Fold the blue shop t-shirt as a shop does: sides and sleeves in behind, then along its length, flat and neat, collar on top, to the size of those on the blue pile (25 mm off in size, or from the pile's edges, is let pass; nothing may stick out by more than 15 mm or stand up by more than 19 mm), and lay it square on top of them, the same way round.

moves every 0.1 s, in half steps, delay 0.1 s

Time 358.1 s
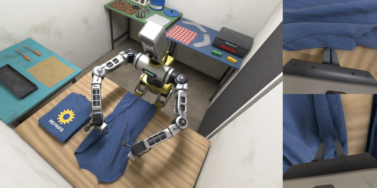C553 R449760353495600493417500555030e445688427 L507763318483598512556500583003e578708350

hold
hold
hold
hold
hold
R500502500
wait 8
R500502500500500500493
hold
R500500500
R500500500500500500503
R500500500500500500497
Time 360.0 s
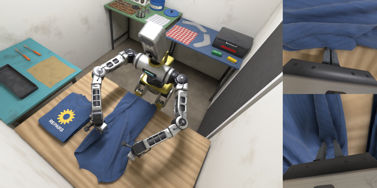C553 R449761353495600493417500555023e445689427 L507763318483598512556500583003e578708350

R502500500
hold
hold
R500500498500500500496
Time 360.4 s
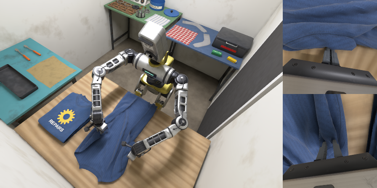C553 R450760353495600493417500555020e445689427 L507763318483598512556500583003e578708350

hold
hold
hold
R500500500500500500495
